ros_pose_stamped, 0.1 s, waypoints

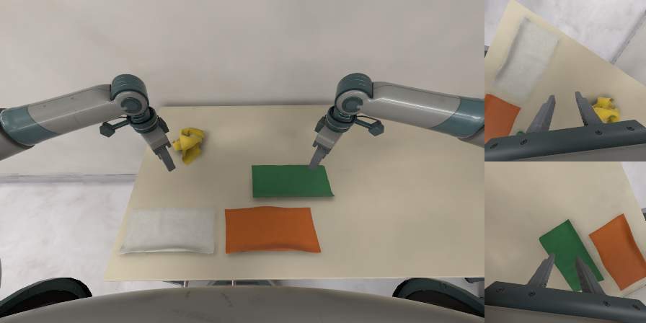R 509 -254 946, 1 1 -100, -77 64 0, 52. L 508 245 948, 0 0 -100, 76 65 1, 51. Base. Head 0 55. Camera 128 -10 1489, 57 1 -82, 0 -100 -1
right_pose: {position: {x: 0.5087, y: -0.2540, z: 0.9465}, orientation: {x: -0.426, y: 0.905, z: 0.002, w: 0.004}}
right_gripper: {position: 0.0525}
left_pose: {position: {x: 0.5076, y: 0.2445, z: 0.9478}, orientation: {x: 0.421, y: 0.907, z: 0.003, w: 0.001}}
left_gripper: {position: 0.0512}
base: {forward: 0.0000, left: 0.0000, turn_left: 0.000}
head: {pan: 0.000, tilt: 0.959}

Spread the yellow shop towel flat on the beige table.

right_pose: {position: {x: 0.5088, y: -0.2475, z: 0.9484}, orientation: {x: -0.426, y: 0.905, z: -0.002, w: 0.003}}
left_pose: {position: {x: 0.5076, y: 0.2510, z: 0.9459}, orientation: {x: 0.426, y: 0.905, z: 0.000, w: 0.004}}
base: {forward: -0.0001, left: 0.0727, turn_left: 0.003}
head: {pan: -0.006, tilt: 0.956}
